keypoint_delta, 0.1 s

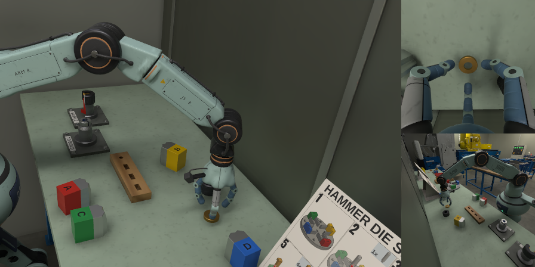R 114 684 822, -1 100 0, 6 0 100, 58, tips 0 -37 146, 32 18 147, -32 18 147. Base. Camera 728, 6 49 87, 99 -11 0

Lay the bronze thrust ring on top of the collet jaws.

R499501500501499495501500504t500500500i500500500m500500500 B500500500
